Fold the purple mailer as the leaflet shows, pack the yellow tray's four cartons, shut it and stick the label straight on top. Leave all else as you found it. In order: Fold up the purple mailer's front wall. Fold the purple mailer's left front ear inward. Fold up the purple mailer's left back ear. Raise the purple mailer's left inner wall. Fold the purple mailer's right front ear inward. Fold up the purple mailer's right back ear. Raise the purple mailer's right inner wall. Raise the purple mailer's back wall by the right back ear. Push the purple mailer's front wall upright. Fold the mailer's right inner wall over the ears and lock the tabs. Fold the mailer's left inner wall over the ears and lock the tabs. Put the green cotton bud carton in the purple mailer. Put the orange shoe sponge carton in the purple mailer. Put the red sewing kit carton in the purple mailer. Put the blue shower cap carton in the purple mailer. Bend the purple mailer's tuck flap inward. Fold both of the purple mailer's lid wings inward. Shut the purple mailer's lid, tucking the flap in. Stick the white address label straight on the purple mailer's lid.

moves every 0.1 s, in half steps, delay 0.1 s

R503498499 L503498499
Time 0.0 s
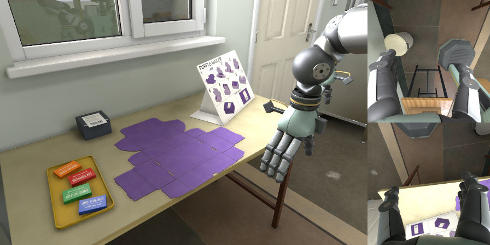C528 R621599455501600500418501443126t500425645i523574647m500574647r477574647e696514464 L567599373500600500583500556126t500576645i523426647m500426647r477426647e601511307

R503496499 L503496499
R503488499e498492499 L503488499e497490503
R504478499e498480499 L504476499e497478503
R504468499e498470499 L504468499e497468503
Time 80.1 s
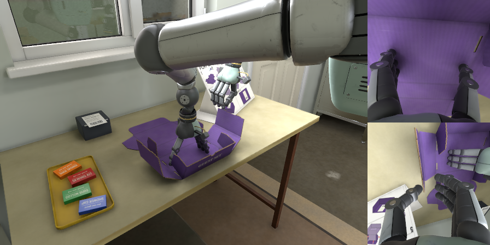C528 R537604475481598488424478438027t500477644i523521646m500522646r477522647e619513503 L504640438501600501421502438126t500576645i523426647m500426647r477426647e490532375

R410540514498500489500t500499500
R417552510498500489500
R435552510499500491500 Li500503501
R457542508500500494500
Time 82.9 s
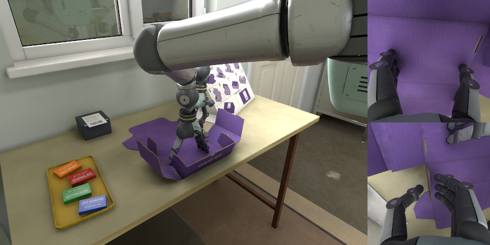C528 R512631480493599486422486439023t500479644i523520646m500521646r477519647e585528485 L504640438501600501421502438126t500576645i523426647m500426647r477426647e490532375

Rt500501500i500499500r500498500
Rt500504500i500496500m500496500r500495500 Lm500503500
Ri500496500 Lt500493503m500502500
Ri500496500m500496500r500495500
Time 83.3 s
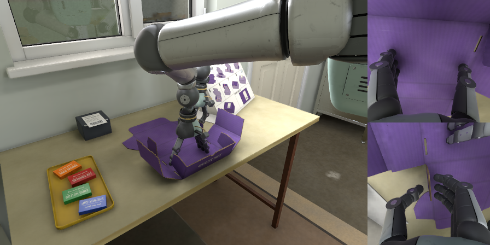C528 R512631480493599486422486439021t500480644i523518646m500519646r477517647e585528485 L504640439501600501421501438126t500575646i523426647m500427646r477426647e490532376

Rt500504500i500496500m500496500r500495500 Lt500494502
Ri500496500m500496500r500495500
Rt500503500i500496500m500496500r500495500 Lr500502501
Rt500504501i500496500m500496500r500495500 Lt500494502
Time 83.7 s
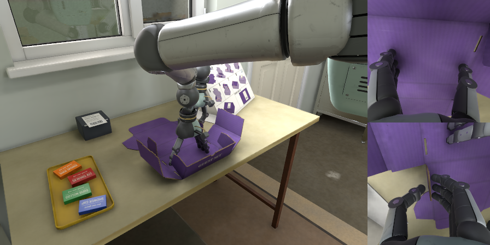C528 R512631480493599486422486439012t500484644i523513646m500514646r477512647e585528485 L504640439501600501421501438126t500576645i523426647m500426646r477426647e490532376

Ri500496500m500496500r500495500
Rt500504500i500495500m500496500r500495500 Li500504501
Rt500505500i500495500m500496500r500496500 Lm500501502
Rt500505500i500495500m500496500
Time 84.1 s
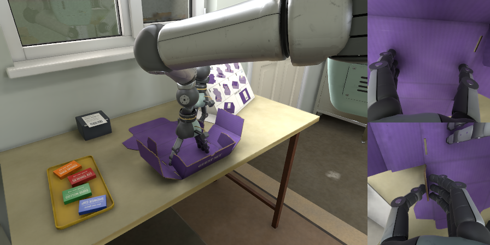C528 R512631480493599486422486439004t500487645i523509647m500510646r477507647e585528485 L504640439501600501421501438126t500576645i523426647m500426646r477426647e490532376

Rt500500499i500496500m500496500r500499499 Lt500493502
R500500500t500502499i500499500m500501500r500497499 Lm500502501
Rt500505498i500499499m500499499r500495498
Rt500509496i500498498m500498498r500494498 L504520495t500494502
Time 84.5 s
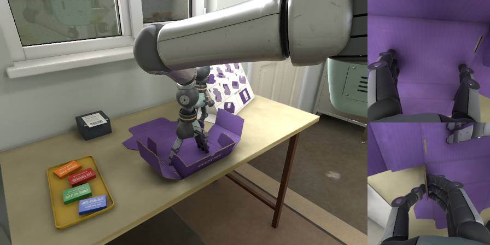C528 R512631480493599486422486439001t500488645i523506647m500507646r477506647e585528485 L504640438501600501421502438126t500576645i523426646m500425647r477426647e490532375

Rt500510496i500497498
R504496495504500501500
R508492490505500504500 Li500504502
R514486484508500507500r500494497e524486522 Lm500503500
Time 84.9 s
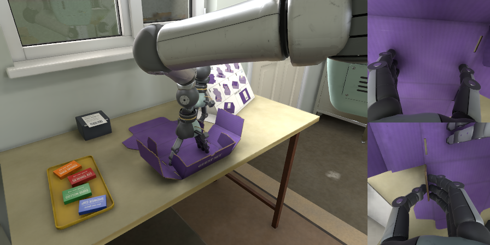C528 R513631479492599488422486439000t500490645i523506646m500507645r477506647e585528486 L504640438501600501421502438126t500576644i523426646m500425647r477426647e490532375

R519484477512500509500i500496498m500497499
R523484472516500510500 Lt500494503r500503501
R524488468515500512500
R525490467515500512500 Lm500503501
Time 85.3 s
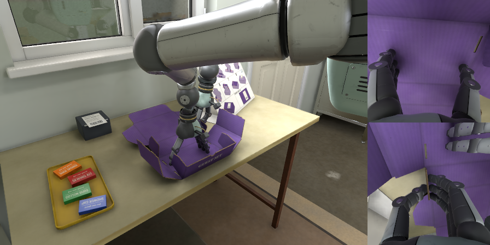C528 R516628475485599498423486437000t500490645i523506646m500507645r477506647e592525491 L504640438501600501421502439126t500576645i523426646m500426646r477426646e490532375

R526494465515500512500
R526502465517500512500
R528506465518500515500 Lm500503502
R528512465520498516500
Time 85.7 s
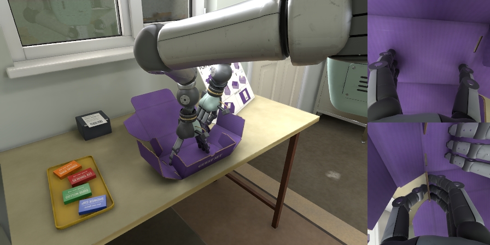C528 R520627470474596510425486436000t500490645i523506646m500507646r477506647e598525494 L505640438501600501421501439126t500576645i523426646m500426646r477426646e490532375

R527518467520498514500
R526522469520500514500e494518493
R524524470518500515500
R519522477515500512500
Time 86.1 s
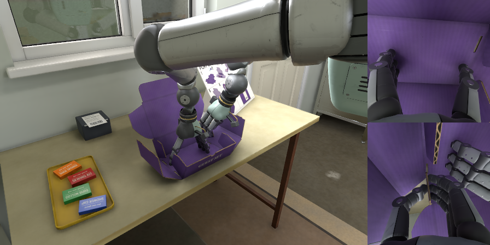C528 R525629464462589525427487433000t500490645i523506646m500507646r477506647e599528494 L505640438501600501421501439126t500576645i523426646m500426647r477426646e490532376

R514516484511500506500
Li500505502r500504502
R507508494500500500500 Lm500504502
hold
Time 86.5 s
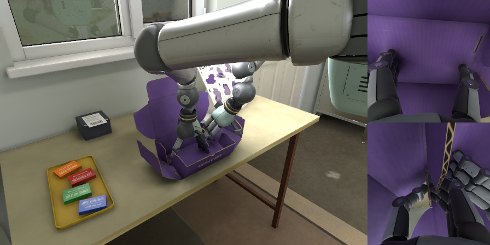C528 R527631462458585530427488432000t500490645i523506646m500507646r477506647e598531493 L504640438501600501421501439126t500576645i523426646m500425647r477426646e490532376

Lm500504501
hold
Lm500504501
Lr500504501
R503506497 L499514496
R503508497 L499498496
L499472496
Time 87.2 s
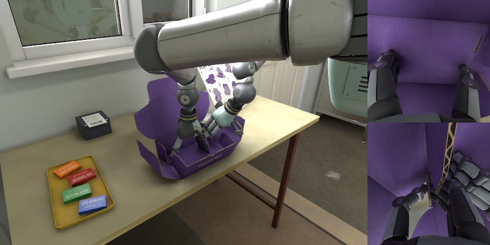C528 R527631461457585530427488432000t500490645i523506646m500507646r477506647e599532493 L505640438501600501421501439126t500576645i523426647m500426646r477426647e490532376

R504508499 L501436496
R504506499 L502416494499502502500t500502500i500499500m500499500r500498500
L502424490499510502500t500504498i500497498m500497499r500497499
L499448485499520502500t500504498i500496498
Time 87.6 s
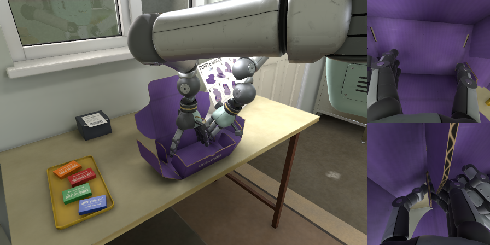C528 R527632461457585530427488432000t500491644i523507646m500507646r477506647e599532493 L504629438500600500421500439125t500571647i523430648m500429647r477429648e487525374

L499472480499528502500
Rt500506498i500495498 L498488476497534501500t500502499
L496492475497536501500
L496494475499536504500e492480486
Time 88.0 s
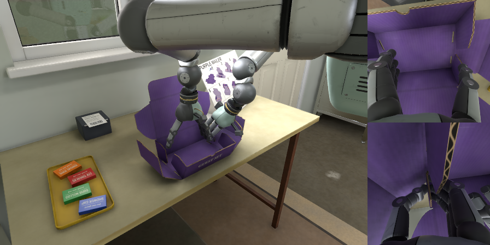C528 R527632461457585530427488432000t500491644i523507646m500507646r477507647e599532493 L504621434498600500410498457126t500575645i523426646m500426647r477426647e485520370

L497494473499536504500
L498492476499536502500
L499494474497536501500
L496492475497536501500
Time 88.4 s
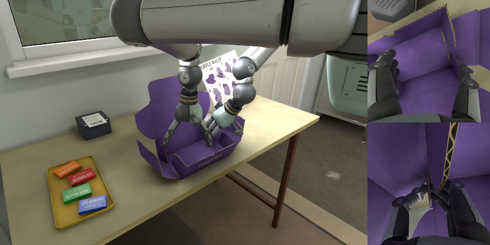C528 R527632461457585530427488432000t500490644i523506646m500507646r477506647e599532493 L503620429496600500401496483126t500575645i523426646m500426647r477426647e482516367

L498492476499536502500
L499494474499536502500
L497494473499536502500
L498492476499534504500
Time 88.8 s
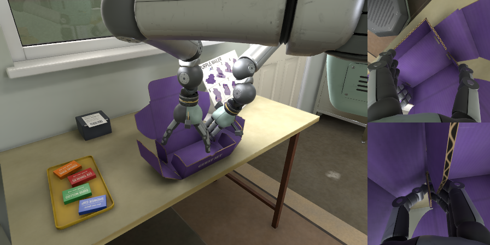C528 R527632461457585530427488432000t500490644i523506646m500507646r477506647e599532493 L503618423495600501401495511126t500575645i523426646m500426647r477426647e480513363

L498492476499534504500
L499494478497532501500e497484490
L500496483498522499500
L500496489500514500500
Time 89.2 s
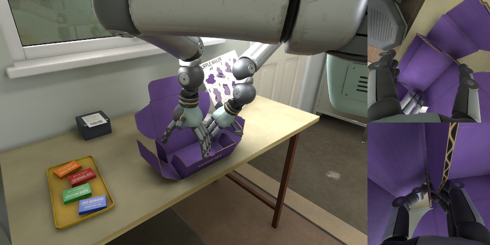C528 R527632461457585530427488432000t500490644i523506646m500507646r477506647e599532493 L502617418493600502407493537126t500575645i523426646m500426647r477426647e479510359

hold
hold
hold
hold
hold
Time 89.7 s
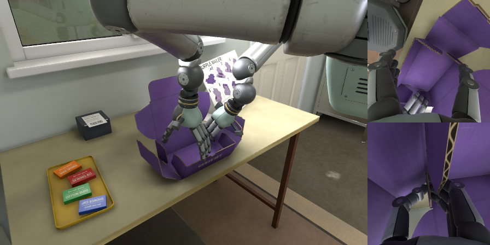C528 R527632461457585530427488432000t500490644i523506646m500507646r477506647e599532493 L502617417493600502410493542126t500575645i523426646m500426647r477426647e479509358

hold
L502500501
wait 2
L498504499501506503500
L496512499501514504500
L494518498501520504500
Rm500496498r500494498 L491520501501522503500
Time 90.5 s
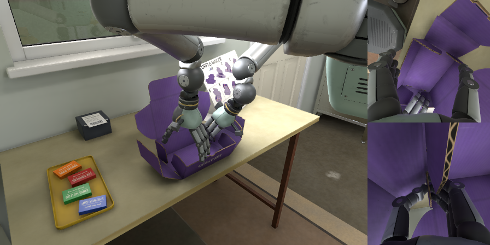C528 R527632461457585530427488432000t500490644i523506646m500507646r477506647e599532493 L501618417492600503412491547126t500575645i523426646m500426647r477426647e479510358

L490516505502514501500
L490508511501506498500
L488502517497502497500
L484500522496500494500
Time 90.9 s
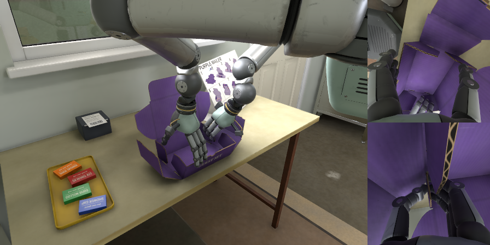C528 R527632461457585530427488432000t500490644i523506646m500507645r477506647e599532493 L499621418492600504418491556126t500575645i523426646m500426647r477424645e479511358

L484502520498500495500r500504502
L488504515498500495500r500505502
L495510509498500495500r500507503
L497514503498498495500r500508503
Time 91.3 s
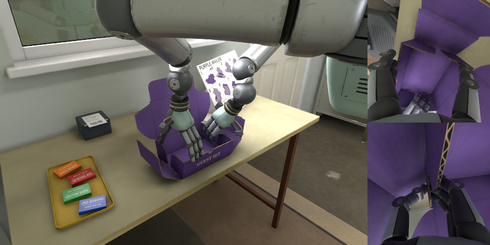C528 R527632461457585530427488432000t500490644i523506646m500507645r477506647e599532493 L496622422497600501418497557126t500576645i523426646m500425646r477422645e480512361

L500512500499498497500r500509504
L500512500499500497500r500509504
Lt500497501
L501510498t500495502
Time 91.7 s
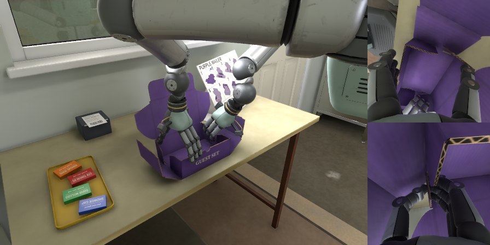C528 R527632461457585530427488432000t500490644i523506646m500507645r477506647e599532493 L495623423499600501418499557126t500579643i523426646m500426646r477426647e480513361

Lt500494503r500505502
Lt500493503
R500500500500500500500 Lt500492503
Lt500491503
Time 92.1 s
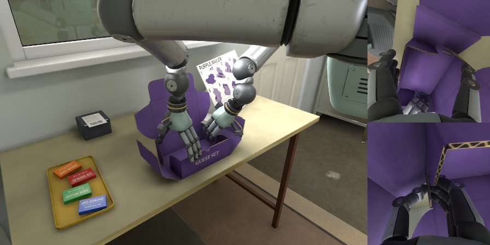C528 R527632461457585530427488432000t500490644i523506646m500507645r477506647e599532493 L495623423499600501418498557126t500580643i523426646m500426646r477427647e480513361

Lt500490504
hold
R500498500 Lt500489505r500505501
Lt500488505
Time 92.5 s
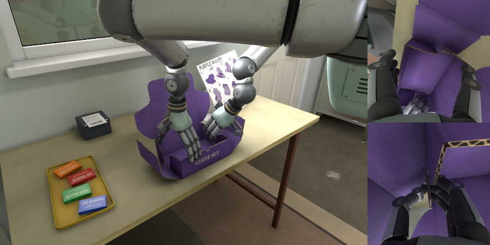C528 R527631461457585530427488432000t500490645i523506646m500507645r477506647e599532493 L495623423498600501418498557126t500579643i523426646m500426646r477426647e480513361

R501500498
Lt500487506
Rr500495498 Lt500487506
Rt500503499i500498499m500498499r500498499 Lt500486505
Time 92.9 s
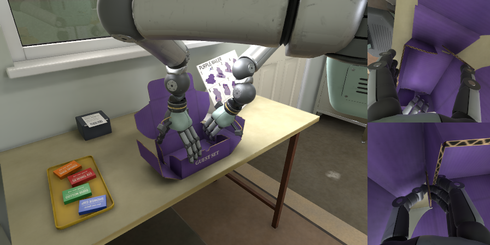C528 R527631461457585530427488432000t500490645i523506646m500507645r477506647e599532493 L495623423498600501418497557126t500579644i523426646m500426646r477426646e480513361

Rt500499500i500501500m500501500r500501500 Lt500486505
Lt500486505r500506503
Rt500499500m500501500r500501500
Rt500499500i500501500m500501500r500501500 Lt500487505
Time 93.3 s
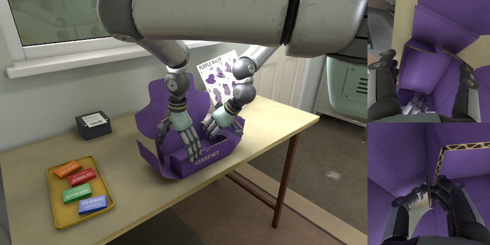C528 R527632461457585530427488432001t500489645i523508646m500508646r477508647e599532493 L495623423498600502418497557126t500577645i523426646m500426646r477425646e480513361

Rt500498500i500502500m500502500r500502500
Rt500494500i500506500m500505500r500506500 Lr500507502
Rt500495500i500506500m500505501r500507500 Lt500486504
Rt500497500m500504501
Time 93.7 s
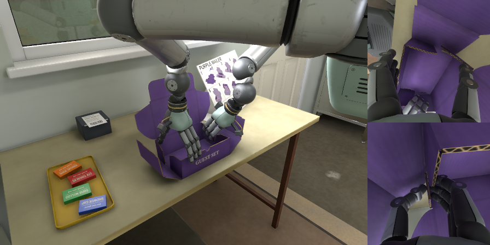C528 R527632461457585530427488432008t500485645i523511646m500511646r477511647e599532493 L495623424498600502418497557126t500576645i523426646m500426646r477426646e480513361

Rt500501500i500501501m500501501r500501500
R502492501497500501500t500498500i500503500m500504500r500503499
R504480501491498501500t500501500i500501500m500501500r500500499 Lt500488504
R506456502487496502500t500497500i500504500m500504500r500503500 Lr500507503
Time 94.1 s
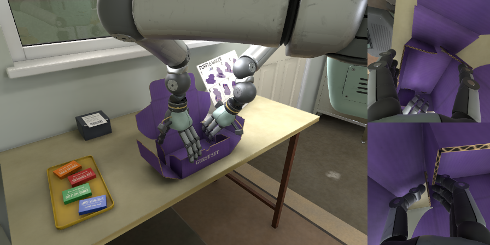C528 R527630461457586529427486433013t500484645i523515647m500514646r477515647e599532494 L495623424497600502418497557126t500574645i523426646m500426646r477426646e480513361

R506428500481494506500t500499500i500501500m500501500r500501500 Lt500489504
R516414502476494506500t500496500i500503500m500504500r500504500
R535416504475494506500t500498500i500501500m500501500r500501500e596452535 Lt500490504
R550426508474492507500t500497500i500503500m500503500r500503500e616456527
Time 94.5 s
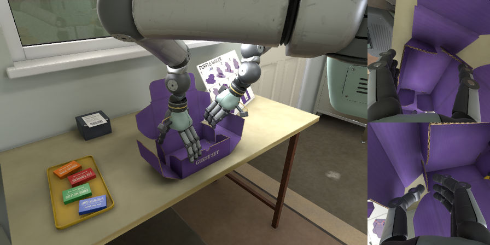C528 R530615461453587513431473433018t500481645i523517647m500517646r477517646e612524500 L495623424497600502418497557126t500575645i523426646m500426646r477426647e480513361

R562438510474492507500i500502500
R570460517474494507500t500497500i500503500m500503500r500503500
R576490526474494507500t500497500
R579514533475492506500t500497500i500503500m500503500r500503500
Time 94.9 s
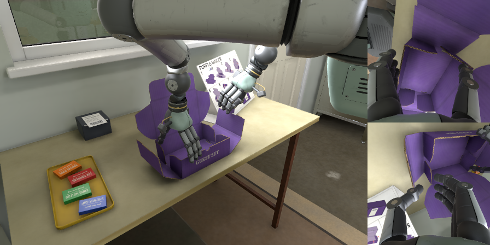C528 R544604465448585494436457436023t500479645i523520647m500520646r477520646e640517504 L495623424498600502418497557126t500576645i523426646m500426646r477426647e480513361

R578528537476492506500t500495500i500505500m500505500r500505500 Lt500489504
R566528530481494506500t500495500 Lr500506502
R547520522485496505500
R526512511490498503500
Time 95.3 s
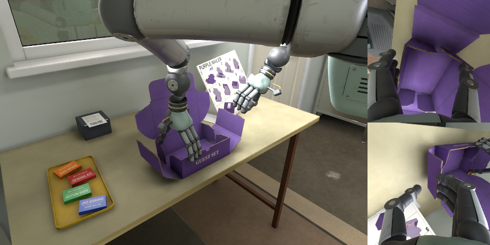C528 R560608472445580478442444441032t500474645i523524647m500524647r477524646e666520499 L495623424498600502418497557126t500575645i523426646m500426646r477426647e480513361

Ri500501500m500501500r500501500
hold
hold
hold
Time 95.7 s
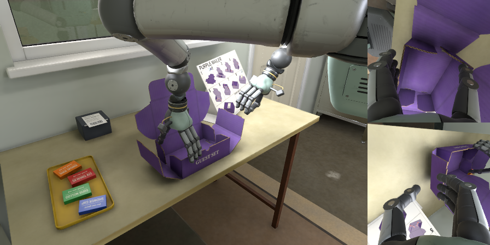C528 R562610473444579475443442443035t500473645i523525647m500525647r477525647e670520498 L495623424497600502418497557126t500576645i523426646m500426646r477426647e480513361

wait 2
R497498497
hold
Lt500490503r500506501
R499498497
hold
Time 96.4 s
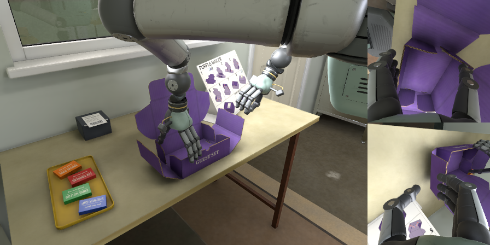C528 R561610473445579475443442443035t500473645i523525647m500525647r477525647e670520498 L495623424497600502418497557126t500576645i523426646m500426646r477426646e480513361

R497502497
R491516495499498502500 Lt500489504r500505502
R483532494497498503500
R472544490495498507500
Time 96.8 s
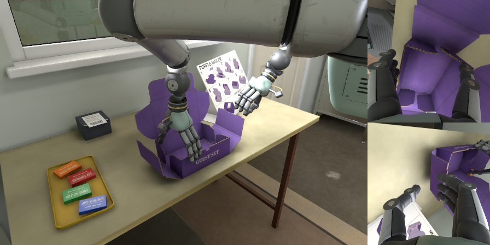C528 R560612472444579474444441442035t500473645i523525647m500525647r477525647e669521498 L495623424497600502418497557126t500576645i523426646m500426646r477426646e480513361

R463546484495496507500t500499500i500501500m500501500r500501500e455522513
R463528478496498505500e453514513 Lr500505503
R463502474
R463488472i500501500m500501500r500501500
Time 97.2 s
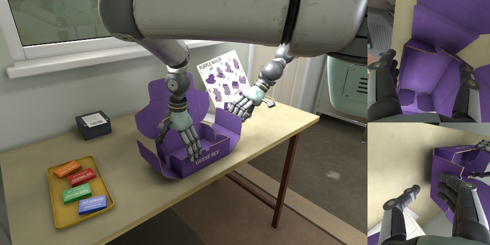C528 R552619469441575470447437444036t500472645i523526647m500526647r477526647e660525501 L495623424497600502418497557126t500576645i523426646m500426646r477425646e480513361

R464484470t500498500i500502500m500502500r500502500
R464484470503500499500i500503500m500502500r500502500
R464488470503500497500 Lr500506502
R462492471504500495500t500497500i500505500m500503500r500503500 Lt500488505
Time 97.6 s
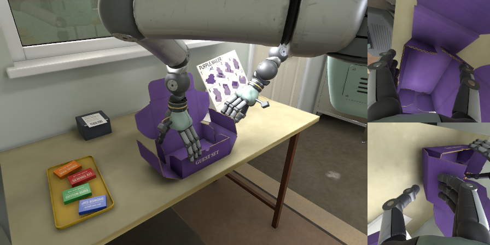C528 R545616462442576471446437443039t500471645i523527647m500528647r477528647e653526502 L495623424498600502418497557126t500576644i523426646m500426646r477426647e480513361

R460494469505502493500t500498500i500504500m500501500r500501500
R462500469507502492500t500496500i500507500m500504500r500504500 Lr500506502
R462504469508502490500t500498500i500504500m500501500r500501500
R463512472509504488500t500497500i500506500m500503500r500503500e420500498
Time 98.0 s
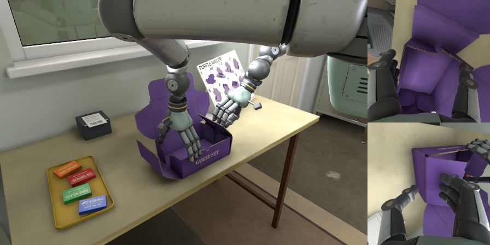C528 R537616456446580475443443441044t500468645i523531646m500530647r477530647e640527504 L495623424498600502418497557126t500576645i523426646m500426646r477426647e480513361

R467518473511504487500i500505500e417500495 Lt500488504
R477524475514504486500m500502500r500502500e420500492
R487526478516504485500t500500499i500501500m500499500r500499500
R495526479517504487500m500499500r500499500 Lt500488504
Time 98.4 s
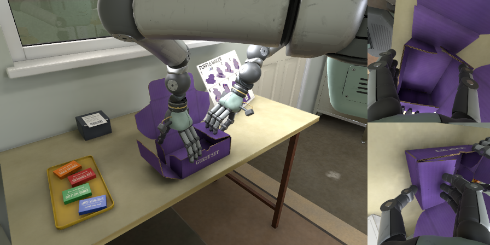C528 R531621451454587484436454438048t500466645i523536646m500532647r477532647e624527502 L495623424497600502418497557126t500576645i523426646m500426646r477426647e480513361

R502524482517504489500t500501500m500498500r500498500
R505524485514502492500t500500501i500501500m500499500r500499500
R505522491508502496500t500506499i500497500m500497499r500497499
R505522498
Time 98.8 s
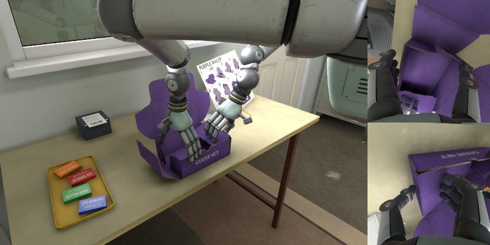C528 R531626448459591494432466436048t500465645i523537646m500531647r477531647e612528499 L495623424497600502418497557126t500575645i523426646m500426646r477426647e480513361

R506522502501500498500
R506520502t500505499i500496500m500498500r500498500
R506518502t500504500i500496500m500497500
R506514502m500497500r500498500 Lr500506501
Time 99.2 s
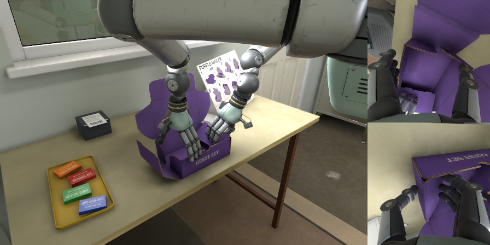C528 R532630448460592495431467436041t500470644i523534646m500529646r477528646e611530499 L495623424497600502418497557126t500575645i523426646m500426646r477426647e480513361

R506512502t500503500i500497500m500496500r500498500
R505512504t500503500i500497500 Lt500489503
R505510504i500496500m500496500 Lr500506502
hold
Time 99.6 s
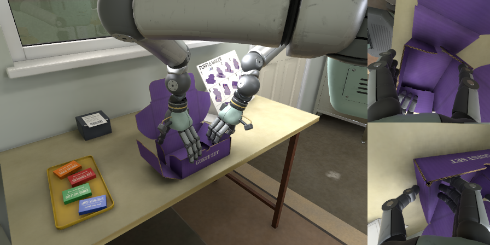C528 R533631449460591495431466436038t500472644i523533646m500528646r477526646e612531499 L495623423497600502418497557126t500575645i523426646m500426646r477426646e480513361

hold
R504508501t500501500 L502508494t500490504r500506503
L502502494
L502492494t500492502i500502500m500502500r500505501
L503480497496496494500t500494502i500503501m500503501r500504501
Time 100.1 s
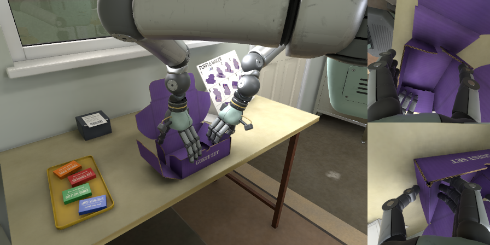C528 R533632449460591495431466436038t500473644i523532646m500528646r477526646e613532499 L495623423498600501418498557126t500575645i523426646m500426646r477426647e480513361

L505470504496494492500t500489503i500507502m500506502r500506502
L506470513499490491500t500494502i500505502r500504501
L508474520500486489500t500494502i500504502r500503501
L508480524500484489500t500506498i500498499m500498499r500497499
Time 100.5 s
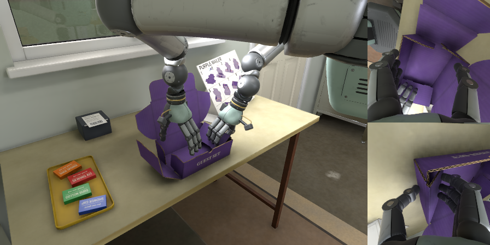C528 R533632449460591495431466436038t500472644i523532646m500528646r477526646e613531499 L496617425503600500415503552116t500565648i523432648m500431648r477433648e480511361

L507484526502482488500t500504496i500501498m500501498r500500498
L507484526502482488500t500503497i500505498m500504498
L507484526502482488500t500498498i500508499m500508499r500503499
L509484527502482490500t500497500i500504500m500504500r500504500
